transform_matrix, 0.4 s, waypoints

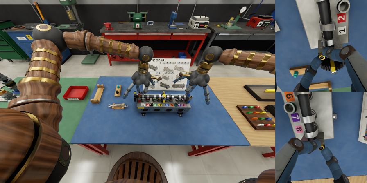R 628 -285 178, 0 0 -100, 73 -68 0, 8, tips 0 -14 179, 131 0 168, 1 14 179, -133 0 168. L 570 75 178, -1 8 -100, -72 -69 -5, 12, tips 0 17 179, 132 0 169, -3 -15 179, -131 0 168. Base. Head 10 48. Camera 116 12 688, 65 12 -75, 18 -98 0
right matrix: 0.684 0.730 -0.005 0.628 0.730 -0.684 0.000 -0.285 -0.003 -0.004 -1.000 0.178; gripper: 0.008; thumb: 0.000 -0.014 0.179; index: 0.131 0.000 0.168; middle: 0.001 0.014 0.179; ring: -0.133 0.000 0.168
left matrix: 0.692 -0.722 -0.011 0.570 -0.719 -0.690 0.080 0.075 -0.065 -0.048 -0.997 0.178; gripper: 0.012; thumb: 0.000 0.017 0.179; index: 0.132 0.000 0.169; middle: -0.003 -0.015 0.179; ring: -0.131 0.000 0.168
base: 0.000 0.000 0.000
head: 0.176 0.841

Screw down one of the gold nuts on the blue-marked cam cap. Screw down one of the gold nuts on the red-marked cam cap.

right matrix: 0.691 0.723 -0.004 0.627 0.723 -0.691 0.001 -0.285 -0.002 -0.003 -1.000 0.179; gripper: 0.000; thumb: 0.000 -0.006 0.174; index: 0.119 0.000 0.176; middle: 0.000 0.001 0.172; ring: -0.120 0.000 0.176
left matrix: -0.022 -1.000 -0.013 0.567 -0.996 0.021 0.088 0.078 -0.088 0.015 -0.996 0.178; gripper: 0.000; thumb: 0.000 0.007 0.175; index: 0.128 0.000 0.172; middle: -0.001 -0.002 0.172; ring: -0.119 0.000 0.175
